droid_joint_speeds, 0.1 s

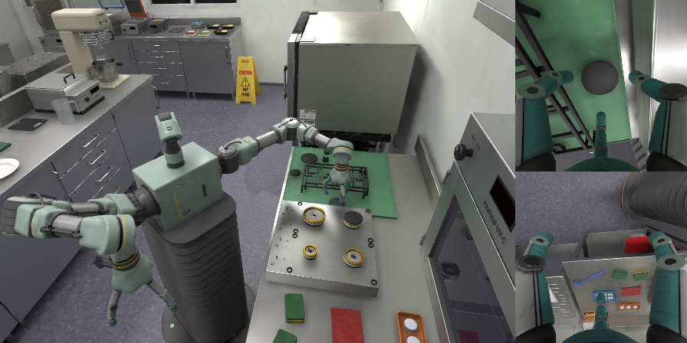R joints -22 134 39 96 -87 114 83, 416 -345 353, 0 0 -100, 0 100 0, 142, tips 0 -82 147, 71 41 147, -71 41 147. L joints 86 90 -88 92 -121 104 -70, 358 597 71, 4 -3 -100, 77 -63 5, 90, tips 0 53 147, 46 -27 146, -46 -26 146. Torso joints 393. Base. Camera 969 -428 1080, -60 53 -60, 68 73 -5

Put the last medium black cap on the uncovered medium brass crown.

[0.00, 0.00, 0.00, 0.00, 0.00, 0.00, 0.00, 0.00, 0.000, 0.000, 0.000, 0.000, 0.000, 0.000, 0.000, 0.000, 0.000, -0.13, -0.02, -0.09, -0.01, 0.12, -0.30, 0.13, 0.37, 0.000, 0.000, 0.000, 0.000, 0.000, 0.000, 0.000, 0.000, 0.000, 0.000, 0.000, 0.000, 0.00]
